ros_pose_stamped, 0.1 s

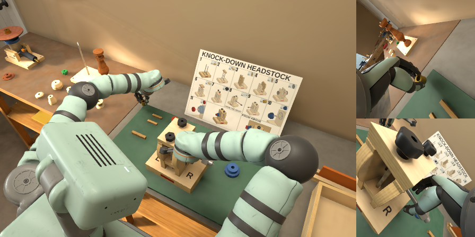R 456 -22 149, 0 -1 -100, 98 18 0, 42, tips 13 12 105, 20 67 105, 5 67 105. L 651 336 73, 0 0 -100, -18 -98 0, 15, tips 13 -25 104, 20 -54 105, 6 -52 106. Base. Camera -18 -257 908, 58 36 -74, 50 -87 -3
right_pose: {position: {x: 0.4555, y: -0.0219, z: 0.1494}, orientation: {x: 0.640, y: 0.768, z: -0.004, w: 0.004}}
right_gripper: {position: 0.0421}
right_thumb: {thumb_x: 0.0127, thumb_y: 0.0120, thumb_z: 0.1046}
right_index: {index_x: 0.0198, index_y: 0.0666, index_z: 0.1054}
right_middle: {middle_x: 0.0050, middle_y: 0.0668, middle_z: 0.1051}
left_pose: {position: {x: 0.6507, y: 0.3363, z: 0.0733}, orientation: {x: 0.996, y: -0.088, z: -0.001, w: 0.001}}
left_gripper: {position: 0.0150}
left_thumb: {thumb_x: 0.0134, thumb_y: -0.0250, thumb_z: 0.1044}
left_index: {index_x: 0.0198, index_y: -0.0536, index_z: 0.1051}
left_middle: {middle_x: 0.0057, middle_y: -0.0516, middle_z: 0.1057}
base: {forward: 0.0000, left: 0.0000, turn_left: 0.000}

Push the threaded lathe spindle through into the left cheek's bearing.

right_pose: {position: {x: 0.4553, y: -0.0230, z: 0.1491}, orientation: {x: 0.642, y: 0.767, z: 0.005, w: -0.010}}
right_gripper: {position: 0.0424}
right_thumb: {thumb_x: 0.0128, thumb_y: 0.0120, thumb_z: 0.1049}
right_index: {index_x: 0.0200, index_y: 0.0667, index_z: 0.1059}
right_middle: {middle_x: 0.0044, middle_y: 0.0670, middle_z: 0.1048}
left_pose: {position: {x: 0.6507, y: 0.3363, z: 0.0735}, orientation: {x: 0.996, y: -0.088, z: -0.001, w: 0.001}}
left_gripper: {position: 0.0000}
left_thumb: {thumb_x: 0.0143, thumb_y: -0.0355, thumb_z: 0.1018}
left_index: {index_x: 0.0194, index_y: -0.0494, index_z: 0.1036}
left_middle: {middle_x: 0.0055, middle_y: -0.0463, middle_z: 0.1036}
base: {forward: -0.0001, left: 0.0002, turn_left: 0.000}
